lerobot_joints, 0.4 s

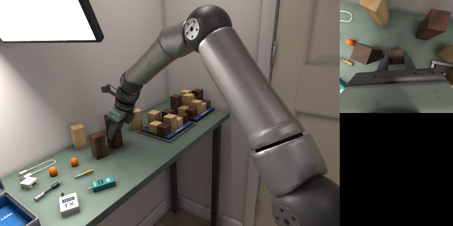R joints 25 40 12 84 11 35 -41, 698 -148 56, 42 12 -90, 27 -96 0, 39. Torso joints 365. Base. Camera 19 384 462, 57 -73 -37, -80 -60 -5
{"j1.pos": 25.1, "j2.pos": 39.9, "j3.pos": 12.0, "j4.pos": 84.3, "j5.pos": 10.9, "j6.pos": 35.0, "j7.pos": -41.0, "grip.pos": 35, "t1.pos": 364.7, "forward.pos": 0.0, "left.pos": 0.0, "turn_left.pos": 0.0}

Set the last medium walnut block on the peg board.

{"j1.pos": 27.5, "j2.pos": 37.1, "j3.pos": 11.1, "j4.pos": 79.3, "j5.pos": 10.9, "j6.pos": 42.7, "j7.pos": -40.4, "grip.pos": 26, "t1.pos": 364.7, "forward.pos": -0.2, "left.pos": 0.0, "turn_left.pos": 0.0}
